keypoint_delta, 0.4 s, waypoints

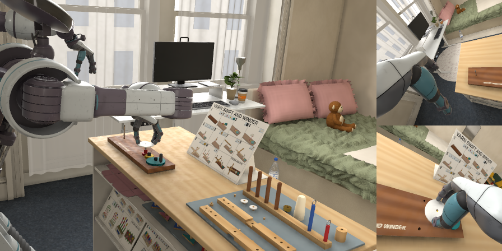R -162 654 1844, 0 100 0, 96 0 28, 57, tips 21 20 153, 33 95 155, 9 100 155. L -501 373 2027, 0 100 0, -38 0 -93, 119, tips 21 14 152, 30 -130 154, 6 -130 154. Base. Camera 755, 2 29 96, 100 -7 0

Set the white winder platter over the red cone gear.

R503506495512500514482501506t501508499i500496500m500496499 L500500500 B500500500
